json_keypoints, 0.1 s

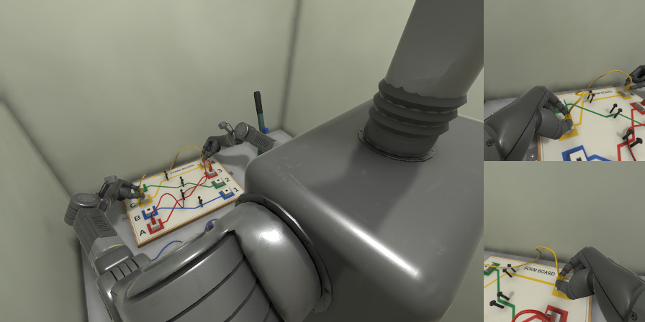R 651 -127 66, 7 69 -72, 99 -12 -1, 1, tips 18 36 125, 17 58 126, 7 45 63, -10 43 56, -22 42 51. L 614 173 64, -1 -69 -72, -99 9 -8, 1, tips 16 -36 124, 16 -58 125, 7 -45 63, -11 -43 56, -22 -42 51. Base. Camera -55 244 674, 60 -50 -63, -63 -78 1
{"right": {"points": [642.1, -209.8, 152.3, 640.7, -126.1, 65.8, 661.3, -128.6, 65.5], "thumb": [18.0, 35.9, 124.5], "index": [16.5, 58.3, 125.7], "middle": [6.8, 44.8, 63.0], "ring": [-10.0, 43.0, 55.8], "little": [-22.2, 42.2, 51.1]}, "left": {"points": [615.3, 256.0, 150.6, 603.9, 173.8, 63.3, 624.9, 171.8, 65.0], "thumb": [16.3, -35.7, 124.0], "index": [15.8, -58.5, 125.2], "middle": [6.6, -45.2, 62.5], "ring": [-10.5, -42.6, 55.6], "little": [-22.2, -42.1, 51.0]}, "base": [0.0, 0.0, 0.000]}

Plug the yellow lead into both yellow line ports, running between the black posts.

{"right": {"points": [644.6, -195.6, 162.1, 641.0, -125.6, 64.2, 660.8, -128.0, 63.8], "thumb": [16.6, 49.2, 120.0], "index": [18.2, 44.7, 120.7], "middle": [6.8, 44.8, 62.9], "ring": [-10.2, 43.2, 55.7], "little": [-21.9, 42.2, 51.1]}, "left": {"points": [612.9, 241.0, 159.4, 603.7, 172.7, 60.7, 623.7, 170.8, 62.1], "thumb": [16.7, -47.3, 120.1], "index": [17.8, -46.1, 121.0], "middle": [6.5, -45.3, 62.6], "ring": [-10.7, -42.8, 55.3], "little": [-21.8, -42.2, 51.1]}, "base": [0.1, 0.0, 0.000]}
